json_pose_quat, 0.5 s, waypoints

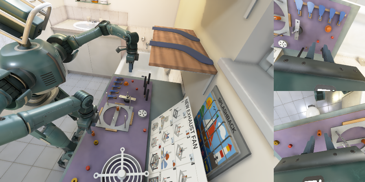R 381 -195 79, -1 0 -100, -1 100 0, 33. L 503 223 193, 0 1 -100, 0 100 1, 26. Base. Camera 622 -532 675, -6 75 -66, 99 15 7
{"right": {"position": [0.381, -0.195, 0.079], "rotation": [0.004, 0.004, -1.000, -0.001], "gripper": 0.033}, "left": {"position": [0.503, 0.223, 0.193], "rotation": [0.001, 0.002, 1.000, 0.004], "gripper": 0.026}, "base": [0.000, 0.000, 0.000]}

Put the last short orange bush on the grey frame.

{"right": {"position": [0.382, -0.195, 0.068], "rotation": [0.003, 0.005, -1.000, -0.002]}, "left": {"position": [0.504, 0.228, 0.189], "rotation": [0.001, 0.001, 1.000, 0.006]}}
